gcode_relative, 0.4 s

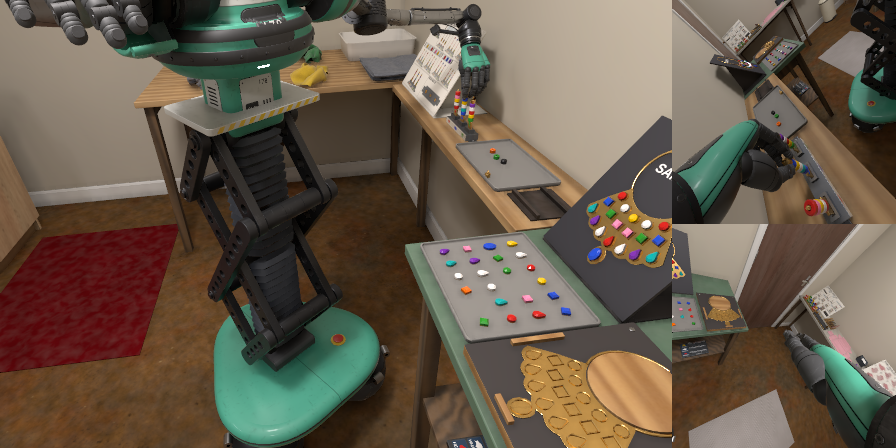R 342 -377 1263, 0 0 -100, 100 0 0, 30, tips 55 104 74, 27 143 97, 5 153 102, -18 145 97, -40 123 85. L 109 689 918, 1 0 -100, -74 67 -1, 3, tips 16 -37 124, 22 -58 126, 4 -53 124, -13 -50 122, -28 -52 109. Base. Camera 799 -507 1334, -62 57 -55, 70 72 -4

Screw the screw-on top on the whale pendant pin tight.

T1 G91 G1 X0.0 Y0.0 Z0.0 A0.0 B0.0 C0.0 S29.4
T2 G91 G1 X-2.2 Y1.8 Z-0.1 A0.0 B-0.1 C-0.6 S6.8
T2 M100 (thumb) 1.8 14.7 4.2
T2 M100 (index) 1.5 -13.1 4.6
T2 M100 (middle) -0.2 -2.6 0.2
T2 M100 (ring) 0.0 -1.8 -0.1
T2 M100 (little) -0.1 -2.0 0.0
